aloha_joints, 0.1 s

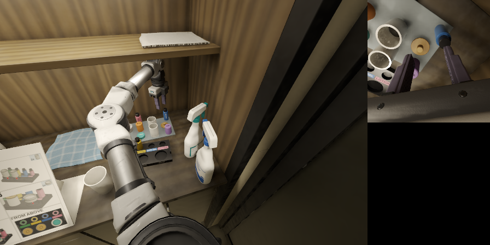R joints -30 100 88 57 82 97 99, 896 12 218, 0 0 -100, 80 -60 0, 46. Torso joints 650. Base. Camera 253 -13 649, 74 -12 -67, -16 -99 0
[-0.524, 1.744, 1.538, 0.992, 1.438, 1.695, 1.730, 0.42, 0.650, 0.000, 0.000, 0.000]

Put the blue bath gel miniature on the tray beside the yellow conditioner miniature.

[-0.441, 1.721, 1.560, 0.882, 1.461, 1.671, 1.763, 0.42, 0.650, 0.000, 0.000, 0.000]
